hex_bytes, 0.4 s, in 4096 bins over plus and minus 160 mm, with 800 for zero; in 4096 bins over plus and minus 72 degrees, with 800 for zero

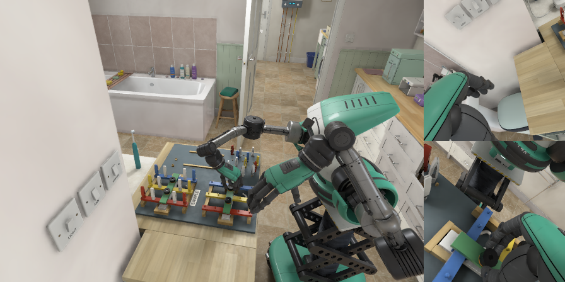R 87 758 835, 0 100 0, 99 0 -11, 23, tips 15 26 124, 24 64 125, 6 63 126, -10 40 66, -21 39 60. L 158 467 463, 0 100 0, 100 0 9, 96, tips 15 12 123, 21 -106 124, 4 -106 125, -13 -107 122, -28 -104 102. Base. Camera 831, 0 53 85, 100 -1 0

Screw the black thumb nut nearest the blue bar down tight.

8027F1824804802D1FF3F80C8AE7CA7F679E7DC7F67947CB8017FF7C881280C7CA800800800800800800000800800800800800800800800800800800800800800800800800800
